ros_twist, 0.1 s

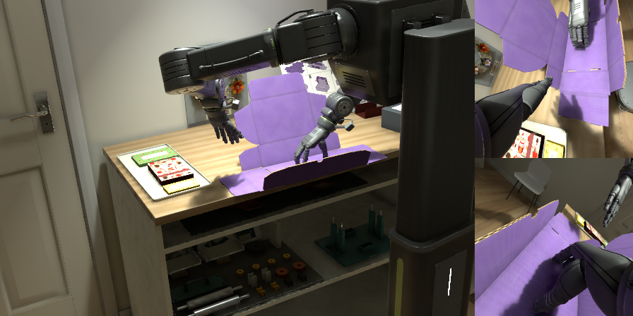R 400 -43 855, 0 0 -100, 21 98 0, 73, tips 12 -4 104, 18 80 107, 3 83 105, -11 84 102, -24 83 88. L 470 237 962, -21 28 -94, -56 75 34, 26, tips 47 -87 63, 23 -122 80, 4 -129 85, -14 -120 85, -34 -103 71. Base. Camera -880 991 1597, 79 -47 -40, -53 -84 -7

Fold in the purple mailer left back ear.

right_twist: {linear: {x: 0.000, y: 0.000, z: 0.000}, angular: {x: 0.00, y: 0.00, z: 0.00}}
right_gripper: {position: 0.075}
right_thumb: {thumb_x: 0.000, thumb_y: 0.000, thumb_z: 0.000}
right_index: {index_x: 0.000, index_y: 0.016, index_z: -0.008}
right_middle: {middle_x: 0.000, middle_y: 0.000, middle_z: 0.000}
right_ring: {ring_x: 0.000, ring_y: 0.000, ring_z: 0.000}
right_little: {little_x: 0.000, little_y: 0.000, little_z: 0.000}
left_twist: {linear: {x: 0.000, y: 0.000, z: 0.000}, angular: {x: 0.00, y: 0.00, z: 0.00}}
left_gripper: {position: 0.027}
left_thumb: {thumb_x: 0.000, thumb_y: 0.000, thumb_z: 0.000}
left_index: {index_x: 0.000, index_y: 0.000, index_z: 0.000}
left_middle: {middle_x: 0.000, middle_y: 0.000, middle_z: 0.000}
left_ring: {ring_x: 0.000, ring_y: 0.000, ring_z: 0.000}
left_little: {little_x: 0.000, little_y: 0.000, little_z: 0.000}
cmd_vel: {linear: {x: 0.000, y: 0.000}, angular: {z: 0.00}}
